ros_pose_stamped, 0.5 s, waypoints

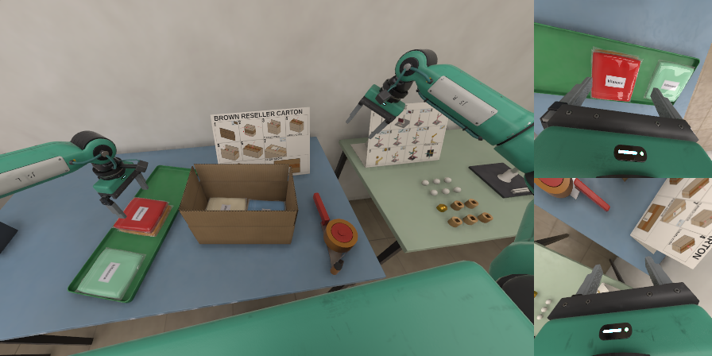R 621 -438 314, 18 25 -95, 69 66 30, 80. L 580 339 168, -7 2 -100, -94 33 7, 110. Base. Head -11 49. Camera 132 -16 698, 64 -13 -75, -20 -98 0
right_pose: {position: {x: 0.6205, y: -0.4377, z: 0.3144}, orientation: {x: 0.387, y: 0.909, z: 0.151, w: 0.035}}
right_gripper: {position: 0.0799}
left_pose: {position: {x: 0.5797, y: 0.3387, z: 0.1679}, orientation: {x: 0.578, y: -0.815, z: -0.028, w: 0.024}}
left_gripper: {position: 0.1099}
base: {forward: 0.0000, left: 0.0000, turn_left: 0.000}
head: {pan: -0.200, tilt: 0.849}

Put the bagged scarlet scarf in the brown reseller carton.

right_pose: {position: {x: 0.6209, y: -0.4373, z: 0.3144}, orientation: {x: 0.387, y: 0.909, z: 0.151, w: 0.034}}
left_pose: {position: {x: 0.5842, y: 0.3767, z: 0.1207}, orientation: {x: 0.571, y: -0.818, z: -0.055, w: 0.043}}
base: {forward: 0.0001, left: 0.0000, turn_left: 0.000}
